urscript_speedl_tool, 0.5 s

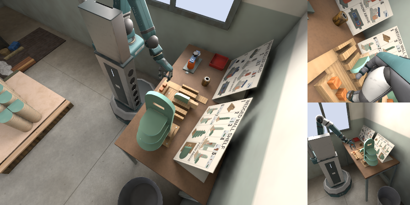R 56 772 614, -15 94 -30, 89 -1 -46, 20, tips 15 22 124, 16 71 125, 6 43 74. Base. Camera 900, -1 87 49, 100 2 0

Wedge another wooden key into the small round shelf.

speedl(in_tool([-0.007, 0.002, 0.062, -0.02, -0.02, 0.06]), a=5)
rq_move(203)
set_thumb([0.000, 0.000, 0.000])
set_index([0.000, 0.000, 0.000])
set_middle([0.000, 0.000, 0.000])
set_base([0.000, 0.000, 0.000])
